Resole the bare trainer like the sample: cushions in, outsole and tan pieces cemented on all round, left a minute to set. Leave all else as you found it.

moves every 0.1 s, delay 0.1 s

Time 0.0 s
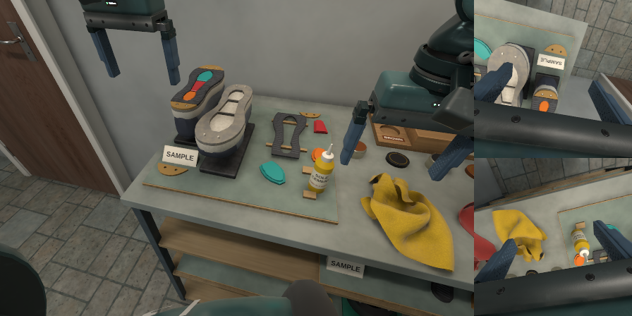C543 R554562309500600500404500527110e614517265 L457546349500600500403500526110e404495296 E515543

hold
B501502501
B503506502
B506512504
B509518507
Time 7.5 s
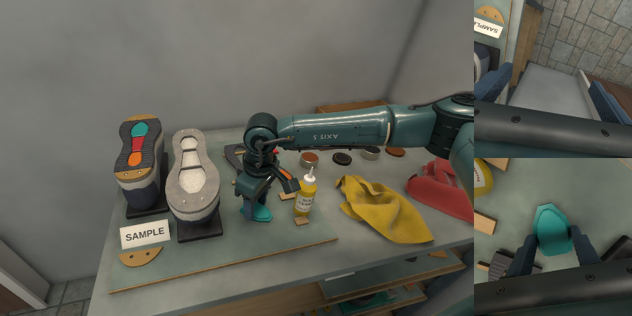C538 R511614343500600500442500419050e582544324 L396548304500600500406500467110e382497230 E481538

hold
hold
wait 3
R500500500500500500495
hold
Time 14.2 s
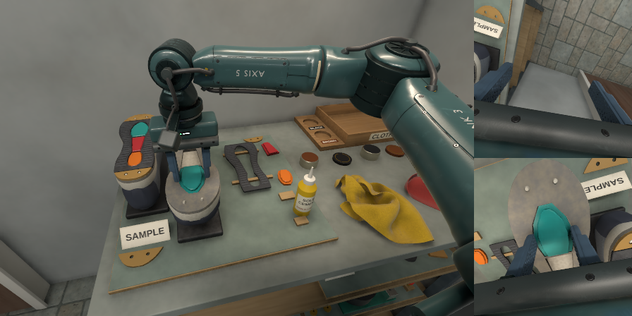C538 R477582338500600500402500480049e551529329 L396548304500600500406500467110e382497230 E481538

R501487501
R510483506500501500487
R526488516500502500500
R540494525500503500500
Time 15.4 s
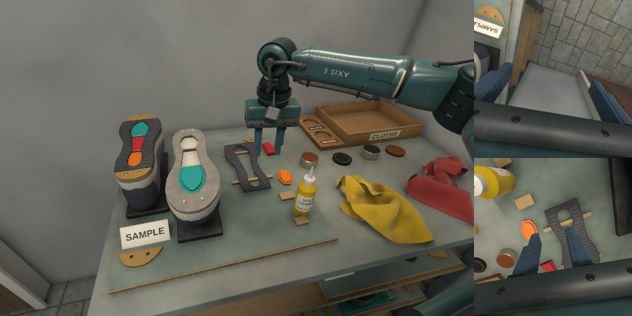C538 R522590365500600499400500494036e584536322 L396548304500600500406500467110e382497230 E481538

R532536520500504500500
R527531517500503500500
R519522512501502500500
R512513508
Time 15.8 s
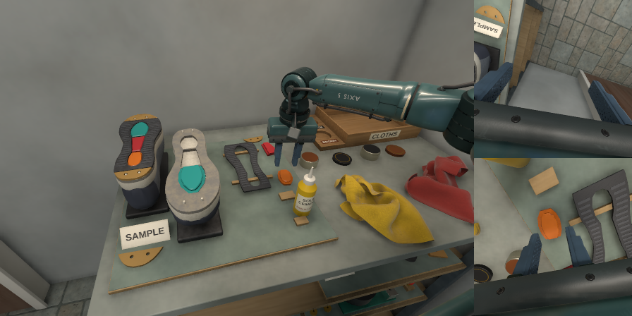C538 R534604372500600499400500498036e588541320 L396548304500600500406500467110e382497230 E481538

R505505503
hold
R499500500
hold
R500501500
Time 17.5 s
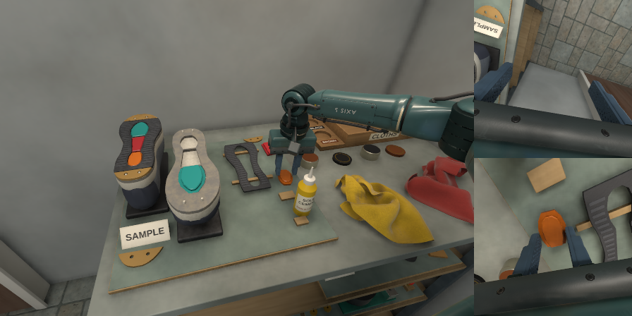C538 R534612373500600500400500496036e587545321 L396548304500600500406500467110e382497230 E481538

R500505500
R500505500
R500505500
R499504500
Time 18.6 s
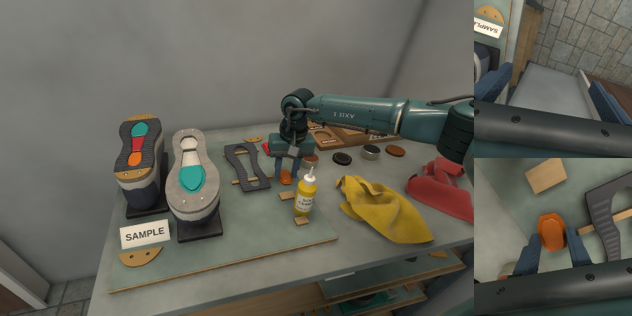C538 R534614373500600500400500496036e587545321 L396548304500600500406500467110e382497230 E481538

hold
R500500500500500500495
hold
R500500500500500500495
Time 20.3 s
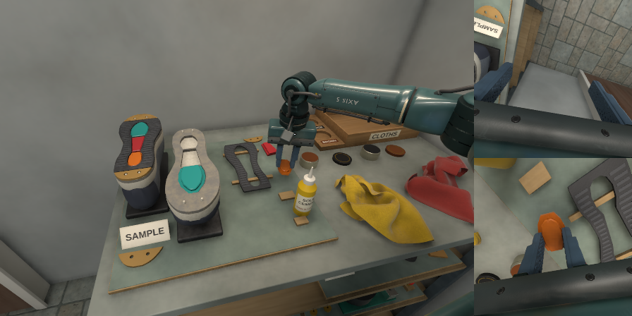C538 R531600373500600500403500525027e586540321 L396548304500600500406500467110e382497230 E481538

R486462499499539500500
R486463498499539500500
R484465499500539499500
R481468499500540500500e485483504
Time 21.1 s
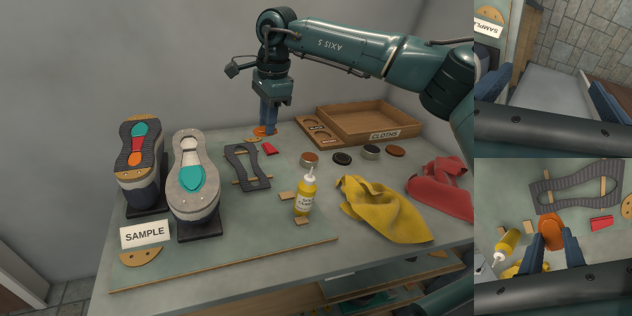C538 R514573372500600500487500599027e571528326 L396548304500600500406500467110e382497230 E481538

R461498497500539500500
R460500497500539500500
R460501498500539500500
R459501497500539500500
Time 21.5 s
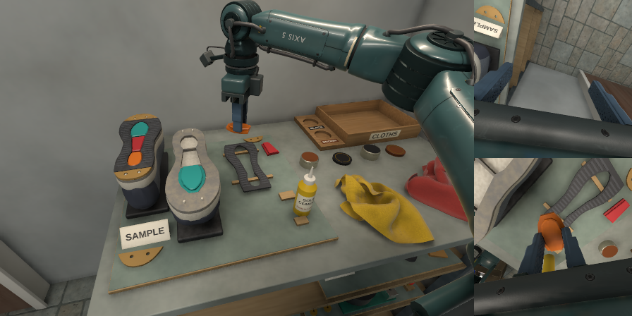C538 R497572370500600500545500590027e556526328 L396548304500600500406500467110e382497230 E481538

R459500497500539500500
R460500497500538500500
R462501497500537500500
R465502498500534500500
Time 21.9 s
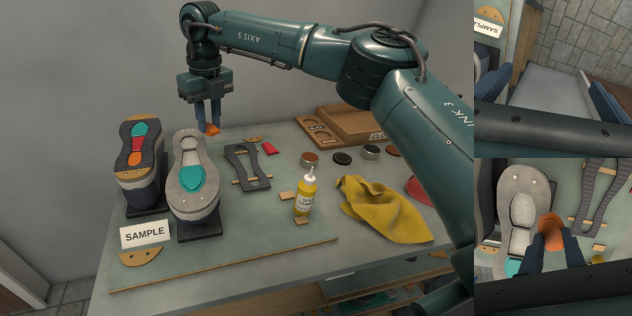C538 R479572369500600500587500550027e538525327 L396548304500600500406500467110e382497230 E481538

R475508499500524500500
R487513499500514500500
R495510500
R499504500
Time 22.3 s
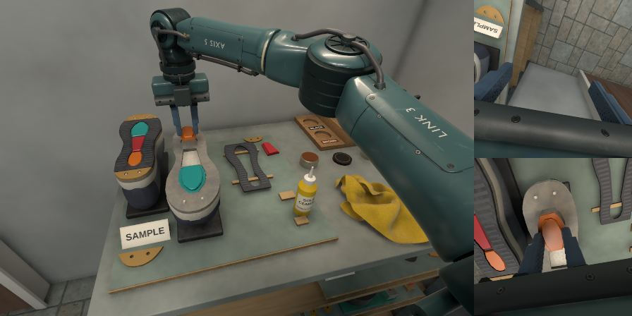C538 R470576369501600500598499520027e531527325 L396548304500600500406500467110e382497230 E481538

R500500500500500500500
R500500500
hold
hold
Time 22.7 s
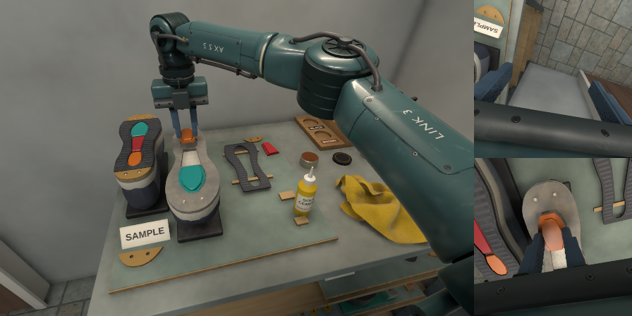C538 R470576369500600500598500520027e530528325 L396548304500600500406500467110e382497230 E481538

R501502499
R502504499500499500500
R502505500
R501505500
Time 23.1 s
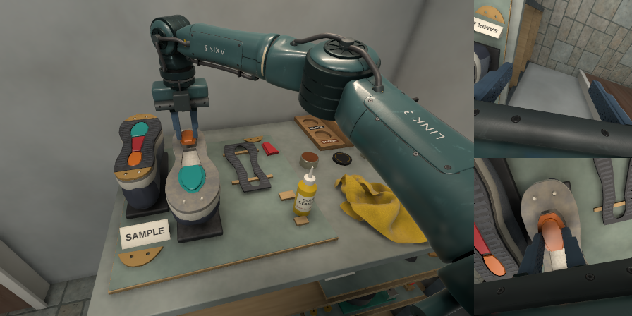C538 R470578369500600500598500521027e531528326 L396548304500600500406500467110e382497230 E481538

R500505500501500500500
R500504500
R500503500
R500503500
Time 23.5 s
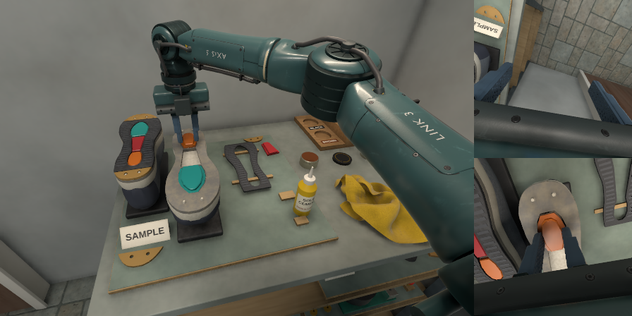C538 R470580369500600501598499521027e532529326 L396548304500600500406500467110e382497230 E481538

R500503500
R500504500
R500504500
R500503500
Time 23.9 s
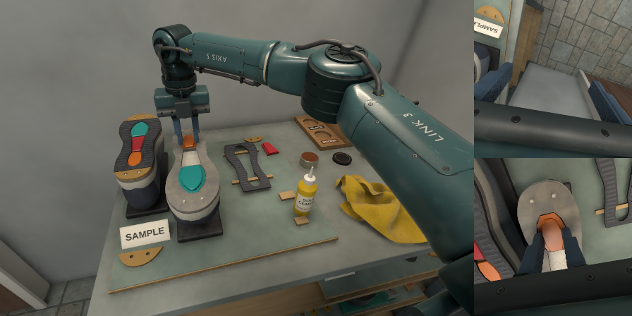C538 R470581369500600501598499521027e532530326 L396548304500600500406500467110e382497230 E481538

R500500500
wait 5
R500500500500500500510
R500500500500500500509
hold
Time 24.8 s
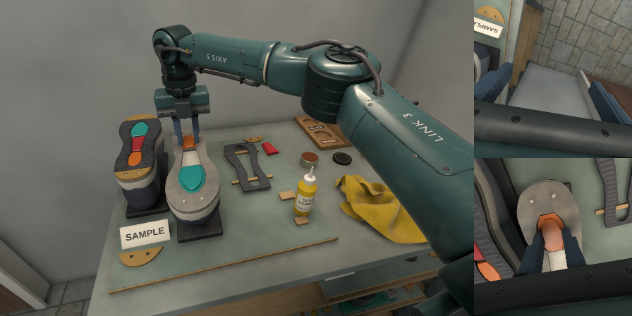C538 R470581369500600501598499521034e532530326 L396548304500600500406500467110e382497230 E481538

hold
R500499500
R500491500
R504483503500500501497
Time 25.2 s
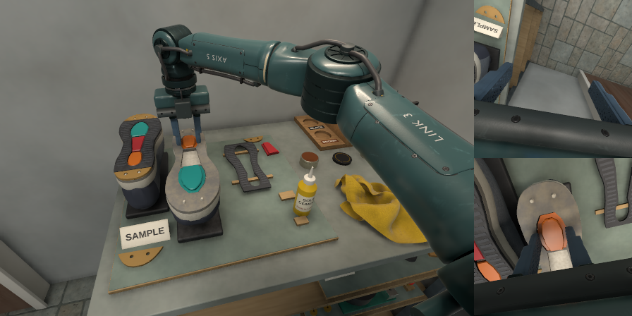C538 R470581369501600501598499521036e532529326 L396548304500600500406500467110e382497230 E481538

R518485513502499501500
R533493523504498501500
R542503530504497502500
R545510533505497502500
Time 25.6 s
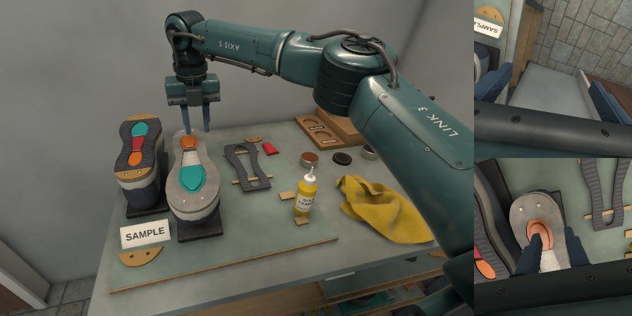C538 R480576375499600505597500523033e542528328 L396548304500600500406500467110e382497230 E481538

R544517532506497501500
R542522530505497501500
R542527529505498501500
R542529530506498502500
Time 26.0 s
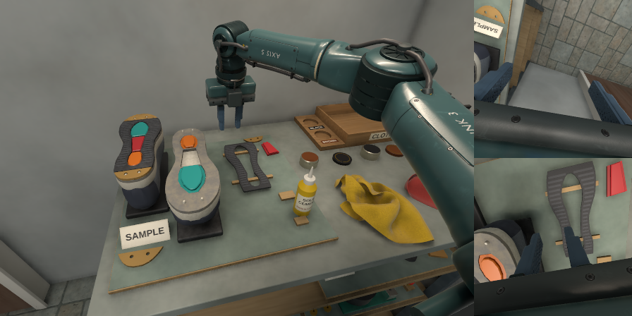C538 R499584389496599512596500527033e556533329 L396548304500600500406500467110e382497230 E481538

R540530529506497502500
R540529529505497501500
R538527527505498501500
R534525524505498502500
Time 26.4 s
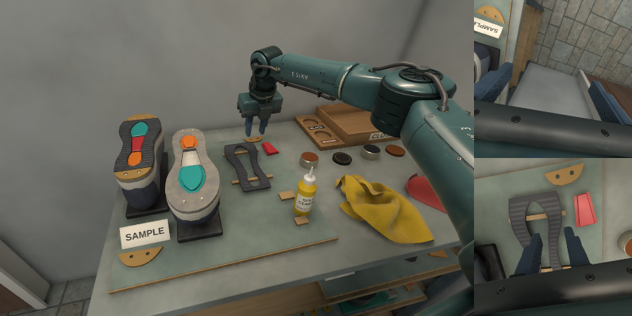C538 R517597402493598520595500531033e564540329 L396548304500600500406500467110e382497230 E481538

R526519518504498501500
R517512512502499501500
R507506506
R502502502501500500500
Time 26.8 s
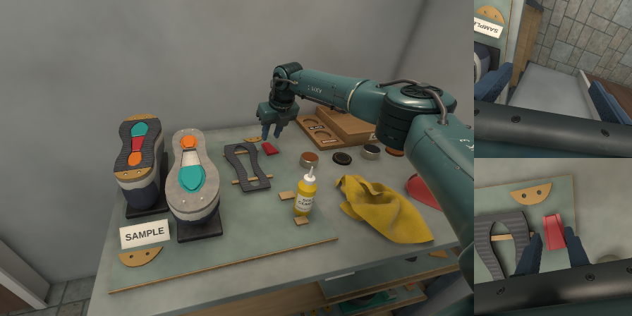C538 R528604409491597524594501534033e565544328 L396548304500600500406500467110e382497230 E481538

hold
R500499500
hold
hold
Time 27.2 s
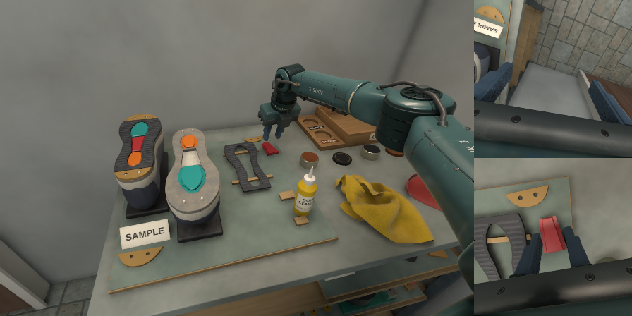C538 R528604409491597524594500534033e565544328 L396548304500600500406500467110e382497230 E481538

hold
R499500500
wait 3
R500501500
R499503500
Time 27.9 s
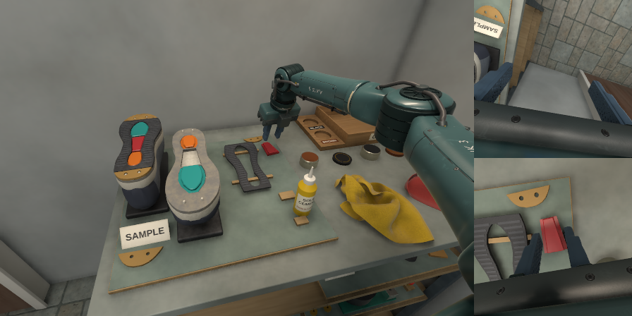C538 R527604409491597524594500534033e565544328 L396548304500600500406500467110e382497230 E481538

R499505499
R499505499
R499505499
R499505499
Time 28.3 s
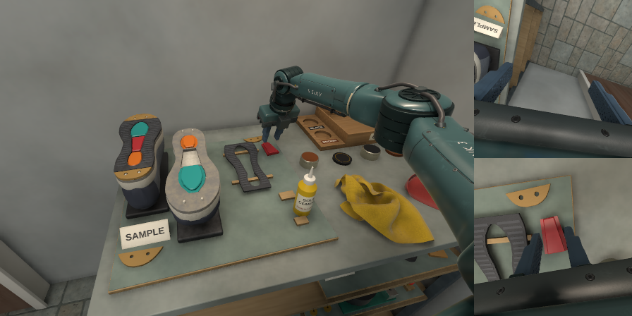C538 R527606409491597524594500534033e565545328 L396548304500600500406500467110e382497230 E481538

R499505499
R499505499
R499505499
R499505499
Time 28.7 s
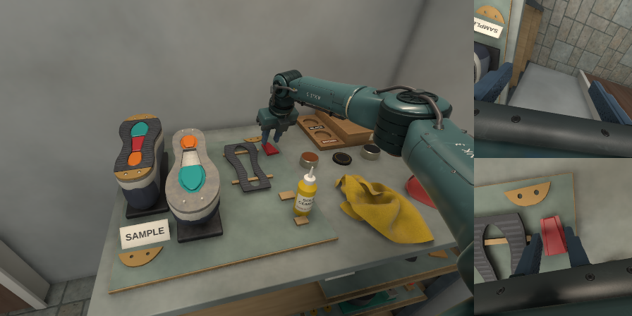C538 R527609408491597524594500534033e565546328 L396548304500600500406500467110e382497230 E481538

R500506500
R500506500
R500505500
R500505500
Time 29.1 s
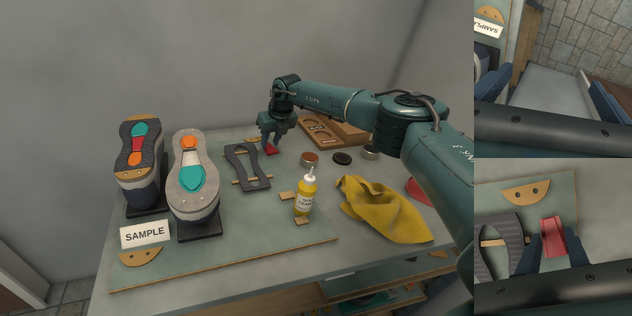C538 R526611408491597524594500534033e565547328 L396548304500600500406500467110e382497230 E481538

R500505500
R500505500
R500504500
R500500500
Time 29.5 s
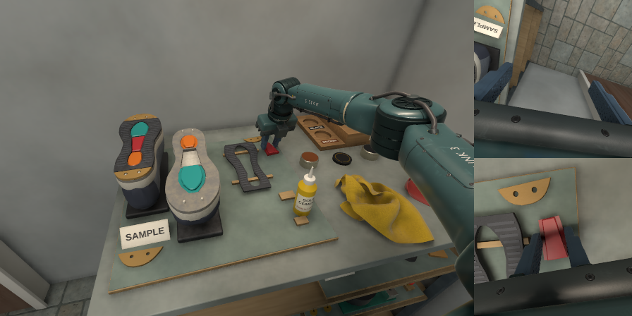C538 R526613408491597525594500534033e564548328 L396548304500600500406500467110e382497230 E481538

hold
hold
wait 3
R500500500500500500495
hold
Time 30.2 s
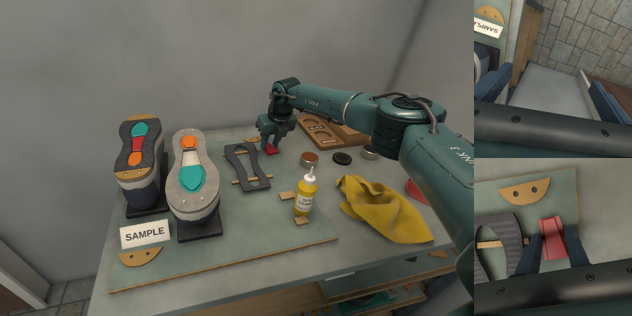C538 R526613408491597524594500534032e564548328 L396548304500600500406500467110e382497230 E481538

hold
R500500500500500500495
hold
R500500500500500500495
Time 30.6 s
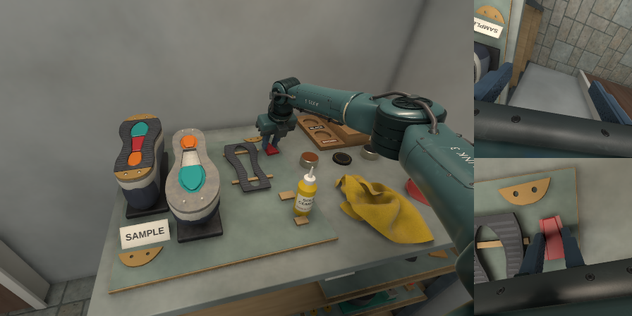C538 R526613408491597524594500534024e564548328 L396548304500600500406500467110e382497230 E481538

hold
R500500500500500500495
hold
R500500500500500500505
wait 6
R500492499
R497482497
R488474488500501500500
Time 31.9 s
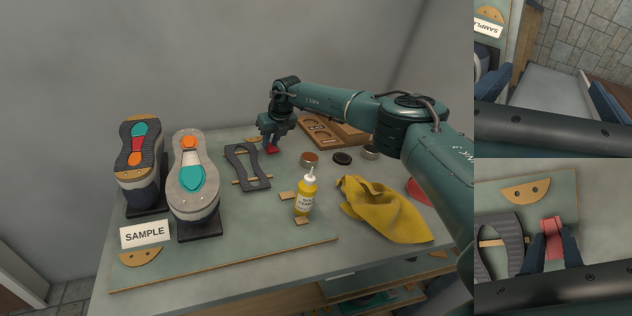C538 R526609408491597524594500534024e566546328 L396548304500600500406500467110e382497230 E481538

R478470478500502500500
R472468471500502500500
R468468468499502500500
R467468467499503500500
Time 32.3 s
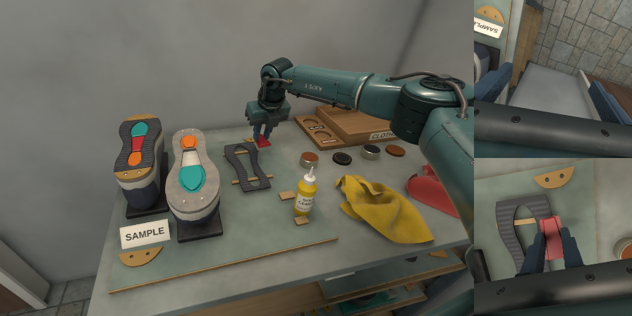C538 R514595396492596525595500531024e570538327 L396548304500600500406500467110e382497230 E481538

R466468467499503500500
R467469467500503500500
R467469467500502500500
R466471467499502500500
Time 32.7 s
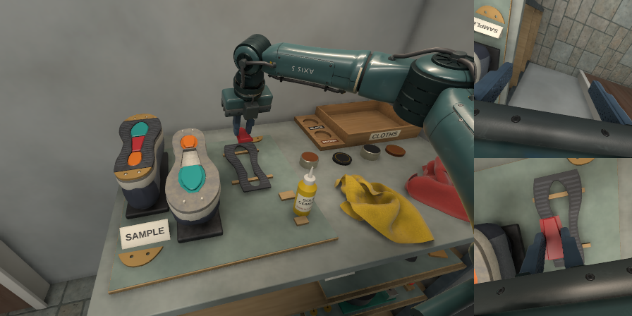C538 R499581381493596526596500526024e567530327 L396548304500600500406500467110e382497230 E481538

R465475466499503500500
R462481463500503500500e477483500
R462486462500503500500
R464492463
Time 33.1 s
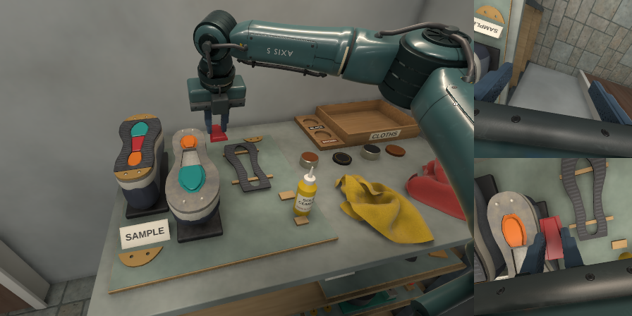C538 R483572366494596526598500522024e557524327 L396548304500600500406500467110e382497230 E481538

R467499468499502500500
R478507478
R489512489
R496509497
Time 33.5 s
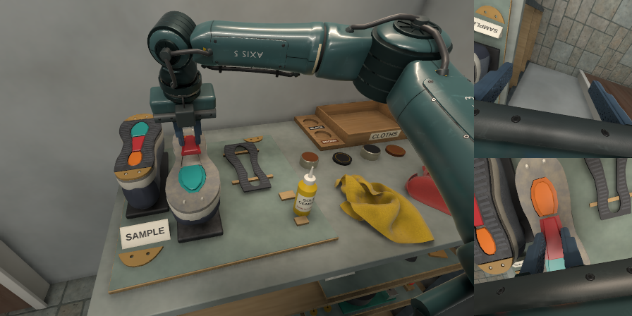C538 R473574356495597525598500520024e550523327 L396548304500600500406500467110e383497230 E481538

hold
hold
hold
R501502500
R501504500501500500500
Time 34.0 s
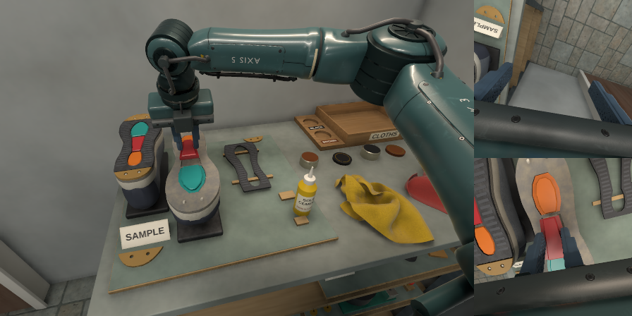C538 R473575355495597525598500520024e549524327 L396548304500600500406500467110e382497230 E481538

R501505500
R500505500
R500505500
R500504500
